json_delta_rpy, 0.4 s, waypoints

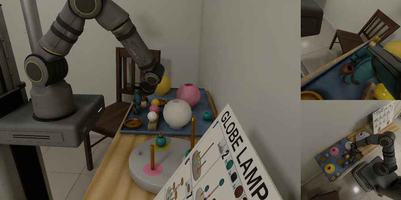R 311 173 27, -24 -7 -97, -31 95 0, 29, tips 12 18 104, 18 59 105, 3 59 106. Base. Camera 479 -659 410, -12 92 -38, 99 12 -3

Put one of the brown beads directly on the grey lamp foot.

{"arm": {"rotation": {"roll": 0.1, "pitch": -0.3, "yaw": -0.3}, "grip": 0.14, "thumb": {"thumb_x": 1.0, "thumb_y": 12.4, "thumb_z": -2.7}, "index": {"index_x": 0.1, "index_y": -7.5, "index_z": -1.8}, "middle": {"middle_x": 0.9, "middle_y": -5.2, "middle_z": -1.8}}, "base": {"forward": 0.4, "left": -0.3, "turn_left": 0.0}}
